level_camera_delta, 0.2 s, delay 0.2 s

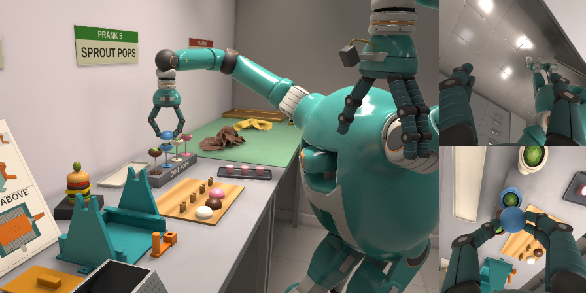R -169 266 1173, 0 100 0, 98 0 19, 38, tips 0 -29 146, 12 26 147, -12 26 147. L 242 117 533, 0 100 0, -35 0 94, 126, tips 0 75 145, 12 -74 147, -12 -74 147. Base. Camera 1283, 1 26 97, 100 -3 0

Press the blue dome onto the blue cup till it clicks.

R498500501500500500485t500508498i500493498m500494498 L500500500 B500500500
